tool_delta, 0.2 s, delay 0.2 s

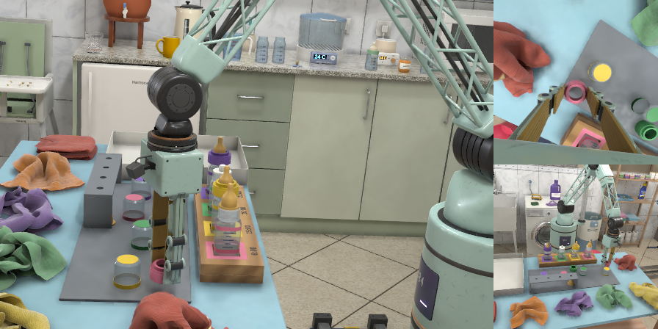R -109 618 1239, 0 100 -1, -46 0 89, 58. Base. Camera 683, 2 31 95, 100 -8 0

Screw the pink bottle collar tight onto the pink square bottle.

R471511426499499470492 B500500500
